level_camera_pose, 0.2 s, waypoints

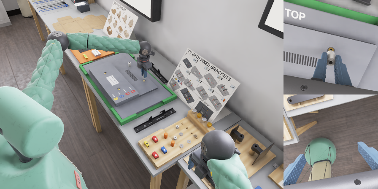R 210 729 335, 0 100 0, 54 0 -84, 110. L 17 936 1165, 0 100 0, 55 0 -84, 16. Camera 1019, 0 69 72, 100 0 0
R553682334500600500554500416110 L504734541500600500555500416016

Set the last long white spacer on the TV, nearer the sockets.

L505734541500600500555500416009
